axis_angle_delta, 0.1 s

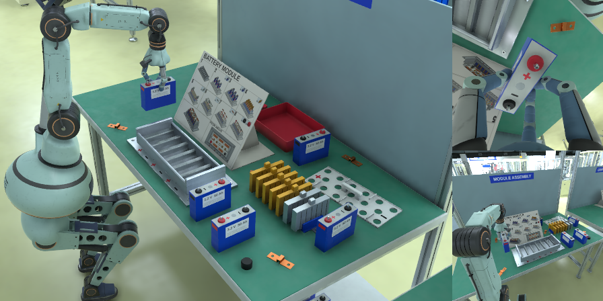R 343 -12 181, -8 4 -100, -28 96 7, 27, tips 0 -37 147, 9 11 141, -9 11 141. Base. Camera 65 -1906 1153, 23 80 -56, 96 -28 0

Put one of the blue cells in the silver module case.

position: 0.2 -5.2 1.1; rotation: -0.89 0.03 0.45 1.1; gripper: 1.2; thumb: 0.0 4.0 -1.8; index: -1.9 -1.7 -1.8; middle: 1.9 -1.7 -1.8
